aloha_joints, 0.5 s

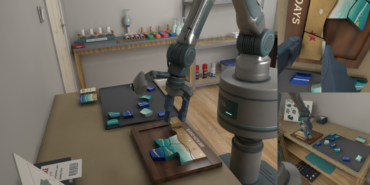R joints -20 31 113 -11 25 122, 547 165 60, 20 -2 -98, 98 -4 20, 42. Torso joints 90. Base. Camera 856 878 515, -25 -88 -40, -95 30 -8
[-0.349, 0.537, 1.978, -0.200, 0.445, 2.131, 0.47, 0.090, 0.000, 0.000, 0.000]

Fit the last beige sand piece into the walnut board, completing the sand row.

[-0.345, 0.535, 1.980, -0.198, 0.443, 2.126, 0.42, 0.090, 0.000, 0.000, 0.000]
